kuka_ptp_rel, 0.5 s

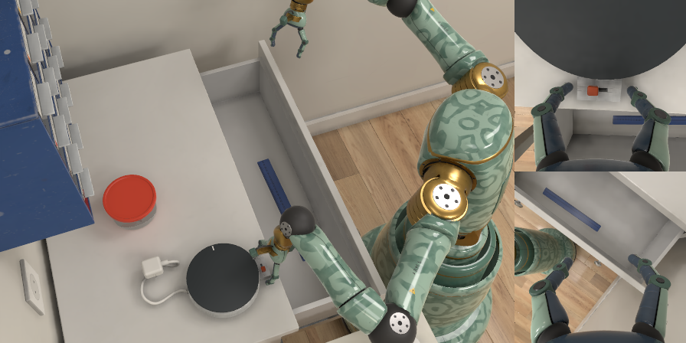R joints 122 32 -85 67 118 -89 46, 527 -83 328, 4 46 -89, 100 -9 0, 58, tips 0 -35 97, 0 34 97. L joints 114 95 -89 125 -107 92 -18, 363 390 203, 28 28 -92, 71 -71 0, 56, tips 0 34 97, 0 -33 97. Torso joints 130. Camera 168 822 1357, 23 -47 -85, -90 -43 0

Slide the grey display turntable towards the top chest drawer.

R: GRIP(58.0)
L: PTP_REL {A1 -0.19, A2 0.08, A3 -0.14, A4 0.08, A5 -0.17, A6 -0.27, A7 0.08}
L: GRIP(46.5)
L: SET_thumb({thumb_x 0.0, thumb_y -6.2, thumb_z 0.0})
L: SET_index({index_x 0.0, index_y 4.3, index_z 0.0})
